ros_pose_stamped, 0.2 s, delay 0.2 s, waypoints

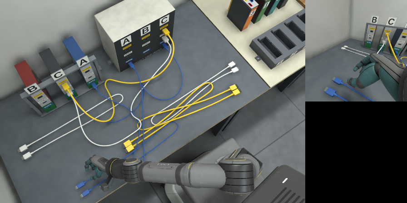R 339 460 82, -2 62 -79, 100 4 0, 14, tips 13 21 104, 13 58 105, 5 37 62. Base. Camera 85 353 1127, 32 -21 -92, -54 -84 0
pose: {position: {x: 0.3390, y: 0.4597, z: 0.0819}, orientation: {x: -0.653, y: -0.683, z: -0.227, w: 0.235}}
gripper: {position: 0.0136}
thumb: {thumb_x: 0.0127, thumb_y: 0.0211, thumb_z: 0.1044}
index: {index_x: 0.0129, index_y: 0.0580, index_z: 0.1054}
middle: {middle_x: 0.0052, middle_y: 0.0368, middle_z: 0.0620}
base: {forward: 0.0000, left: 0.0000, turn_left: 0.000}

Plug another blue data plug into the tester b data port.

pose: {position: {x: 0.3368, y: 0.4636, z: 0.0639}, orientation: {x: -0.665, y: -0.663, z: -0.242, w: 0.244}}
gripper: {position: 0.0134}
thumb: {thumb_x: 0.0126, thumb_y: 0.0211, thumb_z: 0.1044}
index: {index_x: 0.0128, index_y: 0.0577, index_z: 0.1054}
middle: {middle_x: 0.0054, middle_y: 0.0362, middle_z: 0.0617}
base: {forward: 0.0000, left: -0.0001, turn_left: 0.000}
